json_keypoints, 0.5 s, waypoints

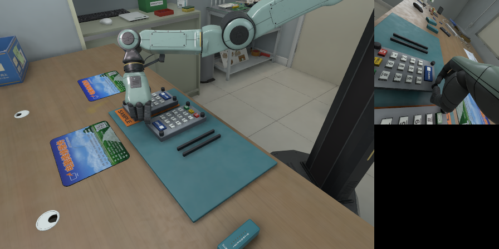R 749 57 41, 0 -1 -100, -7 100 -1, 1, tips 22 41 128, 25 69 130, 8 54 77, -14 52 68. Base. Camera 656 705 522, -6 -78 -62, -100 9 -2
{"arm": {"points": [748.8, 57.3, 161.2, 750.2, 46.2, 41.3, 748.6, 67.0, 41.1], "thumb": [22.1, 41.3, 128.4], "index": [24.8, 68.9, 130.4], "middle": [7.9, 53.8, 76.7], "ring": [-13.6, 51.6, 68.0]}, "base": [0.0, 0.0, 0.000]}

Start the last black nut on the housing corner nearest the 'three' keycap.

{"arm": {"points": [748.4, 54.5, 160.5, 745.1, 44.5, 40.6, 751.4, 63.5, 40.5], "thumb": [24.0, 48.3, 125.4], "index": [25.8, 62.8, 128.3], "middle": [7.8, 53.8, 75.7], "ring": [-13.6, 51.6, 67.0]}}
